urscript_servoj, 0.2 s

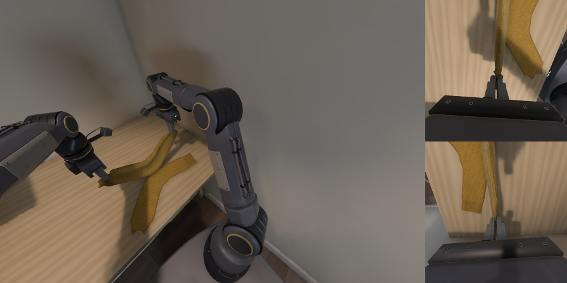R joints -19 34 -23 65 -7 83 79, 551 -234 282, 0 0 -100, 98 21 0, 3. L joints -38 32 -18 78 -9 79 126, 485 69 282, 0 0 -100, -98 -21 0, 3. Torso joints 353. Base. Head -40 45. Camera 35 -53 723, 54 -45 -71, -64 -77 0
servoj([-0.3401, 0.5940, -0.4053, 1.1310, -0.1269, 1.4532, 1.3759]) # right
rq_move(247) # right
servoj([-0.6650, 0.5615, -0.3201, 1.3566, -0.1568, 1.3761, 2.2019]) # left
rq_move(247) # left
set_torso([0.353])
set_base([0.000, 0.000, 0.0000])
set_head([-0.6989, 0.7871])

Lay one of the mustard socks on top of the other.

servoj([-0.3480, 0.6107, -0.3753, 1.1549, -0.1375, 1.4223, 1.2962]) # right
rq_move(255) # right
servoj([-0.7267, 0.4617, -0.3567, 1.5418, -0.1712, 1.2999, 2.3545]) # left
rq_move(255) # left
set_base([0.000, 0.000, -0.0001])
